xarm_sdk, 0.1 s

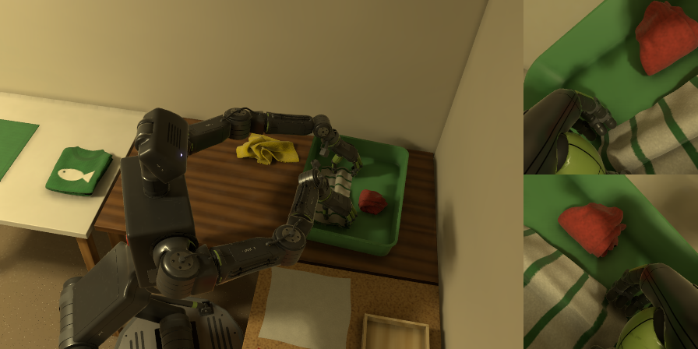R 599 95 800, 1 1 -100, 96 -28 1, 55, tips 15 13 124, 21 83 124, 4 81 125, -12 77 122, -28 81 110. L 695 292 802, 0 0 -100, -93 36 0, 50, tips 15 -14 125, 21 -80 125, 4 -79 125, -12 -79 122, -28 -80 109. Base. Camera 41 -985 2248, 18 67 -72, 97 -24 2
right.set_servo_cartesian([599.1, 95.2, 800.0, 179.6, -0.7, 73.7])
right.set_gripper_position(483)
right.move_thumb(15.2, 12.6, 123.9)
right.move_index(21.0, 82.9, 124.1)
right.move_middle(4.4, 81.4, 124.5)
right.move_ring(-12.1, 77.4, 122.0)
right.move_little(-28.0, 81.0, 109.6)
left.set_servo_cartesian([694.7, 291.5, 802.5, -179.9, 0.2, -111.2])
left.set_gripper_position(446)
left.move_thumb(14.9, -14.2, 124.7)
left.move_index(20.9, -79.7, 125.3)
left.move_middle(4.0, -79.5, 125.0)
left.move_ring(-12.3, -79.1, 121.5)
left.move_little(-27.7, -80.5, 109.3)
base.move(0.0, 0.0, 0.0)

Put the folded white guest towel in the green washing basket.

right.set_servo_cartesian([601.7, 94.1, 799.7, 179.6, -0.7, 73.6])
right.set_gripper_position(497)
right.move_thumb(15.1, 10.8, 123.9)
right.move_index(21.0, 80.0, 125.3)
right.move_middle(4.4, 81.6, 125.0)
right.move_ring(-12.4, 79.9, 121.9)
right.move_little(-27.6, 81.7, 109.6)
left.set_servo_cartesian([697.3, 290.1, 802.6, -179.6, 0.2, -111.2])
left.set_gripper_position(449)
left.move_thumb(14.9, -14.4, 124.8)
left.move_index(21.1, -79.4, 125.5)
left.move_middle(4.1, -80.0, 125.0)
left.move_ring(-12.8, -79.1, 121.7)
left.move_little(-27.2, -81.8, 109.0)
